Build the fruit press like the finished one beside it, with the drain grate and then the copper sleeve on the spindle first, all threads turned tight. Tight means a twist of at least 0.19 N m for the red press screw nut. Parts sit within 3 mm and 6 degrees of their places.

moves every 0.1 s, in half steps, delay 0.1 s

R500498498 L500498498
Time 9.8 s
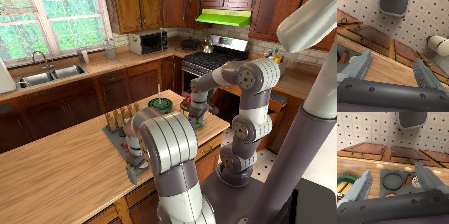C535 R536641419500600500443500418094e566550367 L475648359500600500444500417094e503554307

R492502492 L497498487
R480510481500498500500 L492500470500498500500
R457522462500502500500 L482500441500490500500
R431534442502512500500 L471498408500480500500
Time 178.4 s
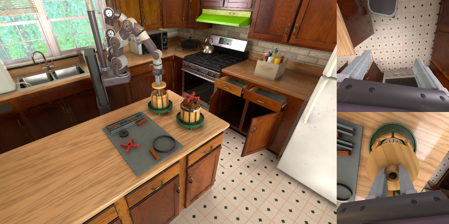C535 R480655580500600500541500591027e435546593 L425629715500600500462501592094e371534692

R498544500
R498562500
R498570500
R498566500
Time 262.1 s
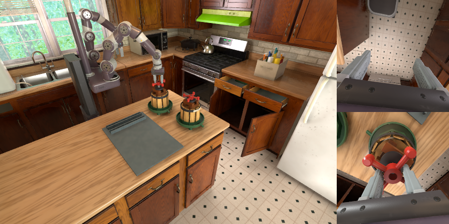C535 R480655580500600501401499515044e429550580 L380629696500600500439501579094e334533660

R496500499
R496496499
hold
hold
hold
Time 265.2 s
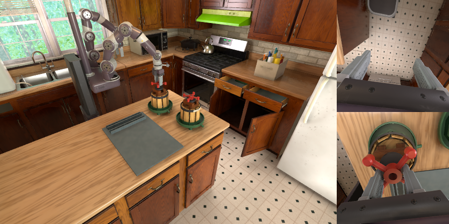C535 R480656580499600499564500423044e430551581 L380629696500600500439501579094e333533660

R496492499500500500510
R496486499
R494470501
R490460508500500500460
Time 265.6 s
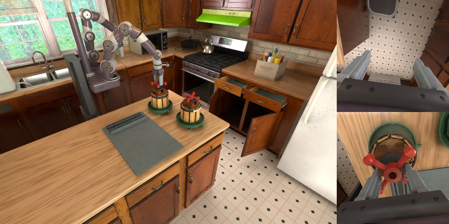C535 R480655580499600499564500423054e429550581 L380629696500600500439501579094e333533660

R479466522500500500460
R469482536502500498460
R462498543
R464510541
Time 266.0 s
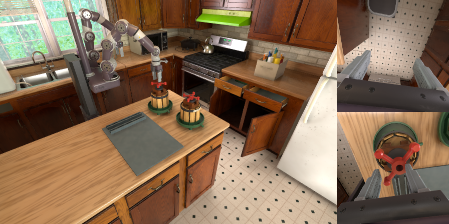C535 R476649584500600500564500423054e423546583 L380629696500600500439500579094e334533660

R476526525502500500460
R491536512502500500482
R504532509
R522518513
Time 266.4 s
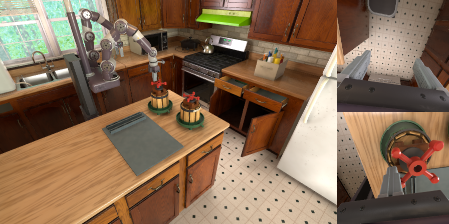C535 R472654590500600500564500423000e423547585 L379629696500600500439501579094e334533660

R553508512
R577502503
R586500474
R577500441
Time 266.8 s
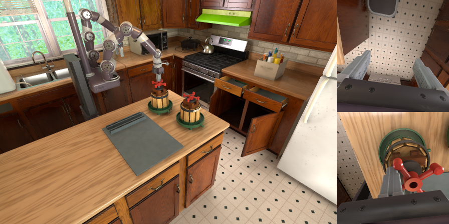C535 R481656592499600500564501423000e431552586 L379629696501600500439501579094e333533660

R542500411
R500500398
R453498408
R420498435
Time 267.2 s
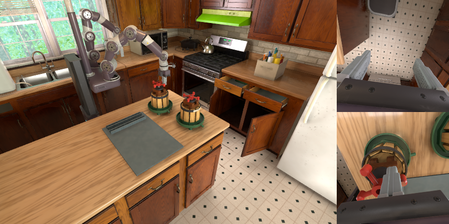C535 R491657576499600501564501423000e437556578 L380629696500600499439501579094e333533660

R400498480
R397498522
R420498564
R453500592
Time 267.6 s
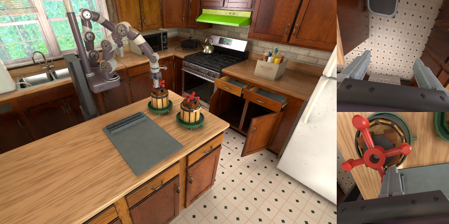C535 R473657570501600501564500423000e426549576 L380629696500600500439500579094e334533660

R501500598
R544500590
R577500560
R597500524
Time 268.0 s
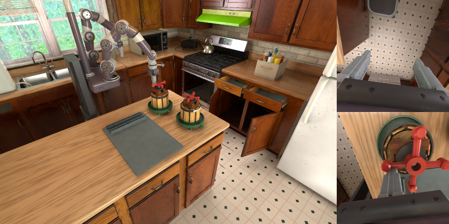C535 R472657589500600500564500423000e425549585 L379629696500600500439500579094e334533660

R596500474
R578500435
R535500407
R492500398
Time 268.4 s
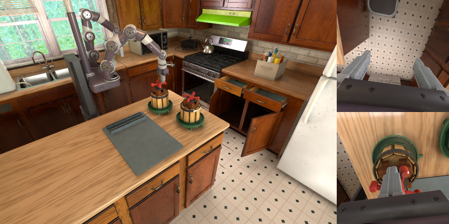C535 R491658586499600500564501423000e437556583 L380629696500600500439501579094e333533660

R448498413
R417498441
R401498486
R399498529
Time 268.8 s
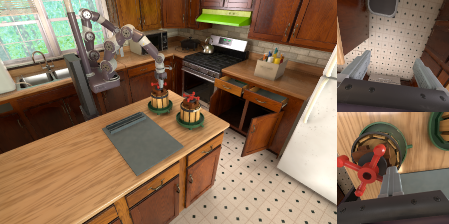C535 R483658569500600501564501423000e432553575 L380629696500600500439500579094e333533660

R425498570
R458500595
R507500600
R548500588
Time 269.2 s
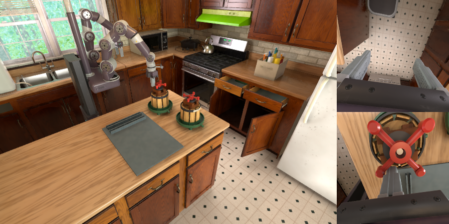C535 R468658580500600500564500423000e423548581 L379629696500600500439500579094e334533660

R575500558
R585500525
R563500502
R536500494
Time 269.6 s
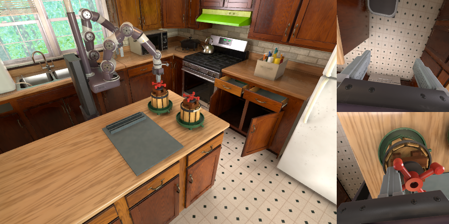C535 R481658592499600500564500423000e432553587 L380629696500600500439501579094e333533660

R513498495
hold
hold
hold
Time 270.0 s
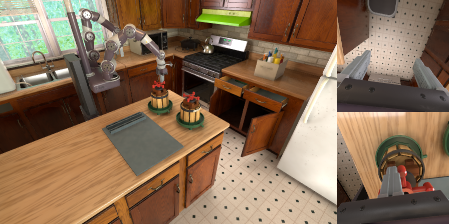C535 R486659592499600501564501423000e435555586 L380629696500600500439501579094e333533660

R498498500
hold
hold
R498498498
hold
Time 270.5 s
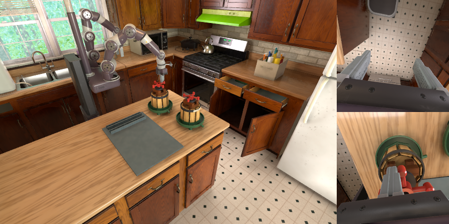C535 R487659592499600501564501423000e435555586 L380629696500600500439501579094e334533660

R498498500
hold
hold
R510498490
R522498476
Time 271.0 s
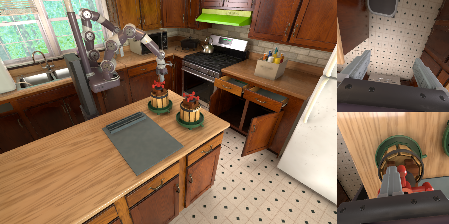C535 R487659592500600501564501423000e435555586 L380629696500600500439501579094e334533660

R530498447500496500500
R526500418500490500500
R495500403500482500500
R457500407500476500500
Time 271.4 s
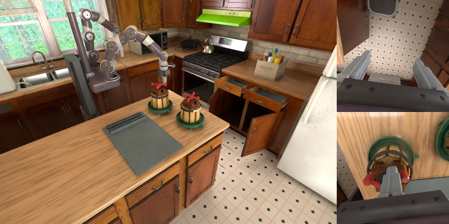C535 R492659582499600501566501425000e439558581 L380629696500600499439501579094e333533660

R422500436500472500500
R399500474498472500500
R399498521498470500500
R415498561498470500500
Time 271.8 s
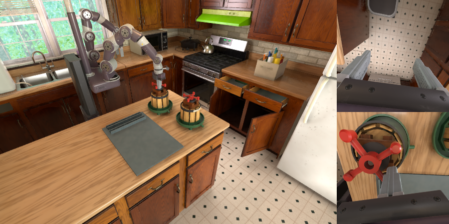C535 R479659568500600501579501439000e430552575 L380629696500600500439500579094e333533660

R452498590500470502500
R494500603500470502500
R539500591502470502500
R573500567502470502500
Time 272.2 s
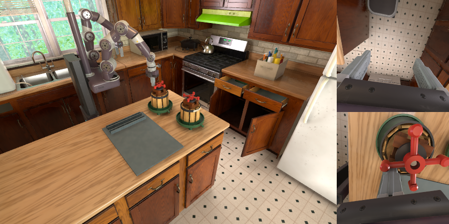C535 R469659584500600500590500457000e424549583 L379629696500600500439500579094e334533660

R595500523502470500500
R598500483502470500500
R577500439500470498500
R543500409500472498500
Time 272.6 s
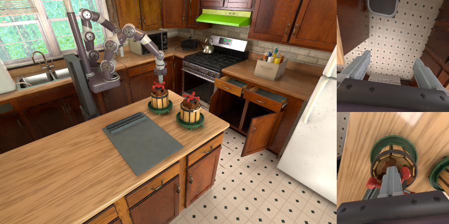C535 R487659590498600500598502478000e436556585 L380629696501600500439501579094e333533660

R496498399500472498500
R453498408500470498500
R417500441498470498500
R400500480498470500500
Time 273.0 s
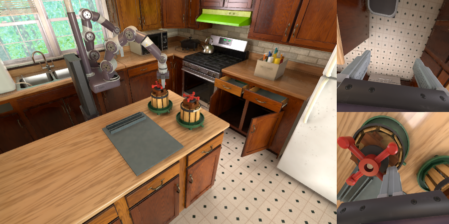C535 R488660571499600501600501500000e436556576 L380629696500600500439501579094e333533660

R401498529498470502500
R419498568500470502500
R459500593500472502500
R500500602500472500500
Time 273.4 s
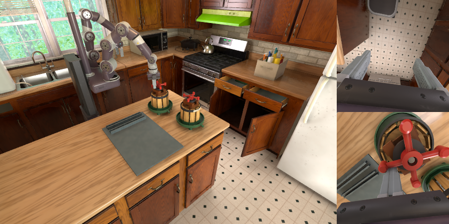C535 R470660574500600500598500521000e425549578 L380629696500600500439500579094e334533660

R546500588500476500500
R577500560502480502500
R597498517
R595500478502496500500
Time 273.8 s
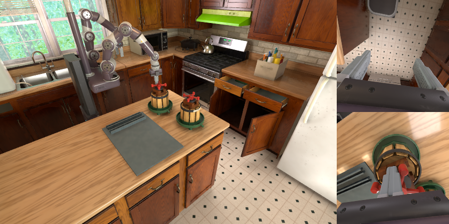C535 R477660591499600499592501538000e430552586 L379629696501600500439501579094e333533660

R572498452
R545490446
R514472462
R496458483
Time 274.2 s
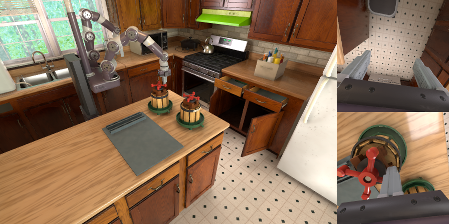C535 R493660584498600500592502540000e439558583 L380629696500600500439501579094e333533660

R473462494
R456476494500500498540
R444492494500500500540
R442502493500500500540
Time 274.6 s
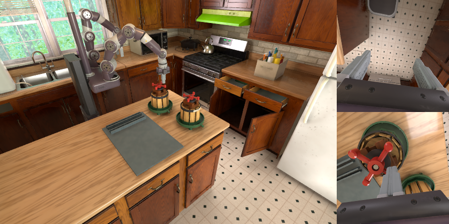C535 R489653581499600500592500540012e434553581 L380629696500600500439501579094e334533660

R458518495500500500530
R480532498
R492534498
R498524500
